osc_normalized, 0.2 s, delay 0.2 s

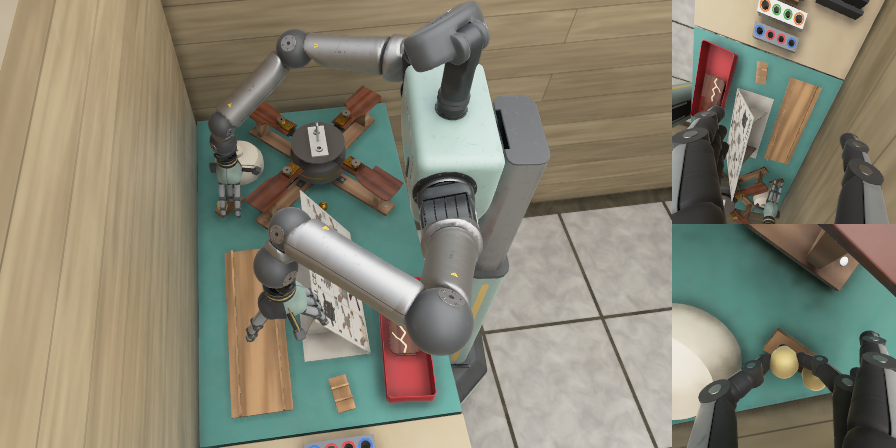R 613 -245 55, 1 2 -100, 6 100 2, 25, tips 0 -22 144, 23 88 140, 0 20 146, -23 85 142. L 407 382 441, 0 0 -100, 94 35 0, 126, tips 0 76 145, 23 -74 147, 0 -74 147, -23 -74 147. Base. Camera 313 895 1565, -1 -56 -83, -100 2 0

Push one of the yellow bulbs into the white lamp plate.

[-0.010, -0.006, 0.122, -0.001, 0.000, -0.006, 0.84, 0.000, 0.000, 0.000, 0.000, -0.012, 0.005, 0.000, 0.000, 0.000, 0.000, -0.016, 0.005, 0.000, 0.000, 0.000, 0.000, 0.000, 0.000, -1.00, 0.000, 0.000, 0.000, 0.000, 0.000, 0.000, 0.000, 0.000, 0.000, 0.000, 0.000, 0.000, 0.000, 0.000, 0.000]
